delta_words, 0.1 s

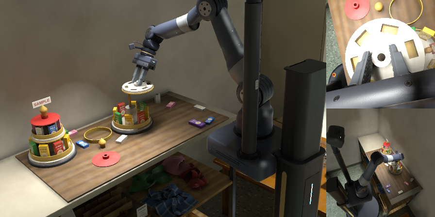R -156 631 1666, -41 84 -36, -65 1 76, 31. Base. Camera 890, -3 42 91, 100 6 0

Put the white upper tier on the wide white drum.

R left 17 down 2 away 24 tipaway 0 close 5 B500500500
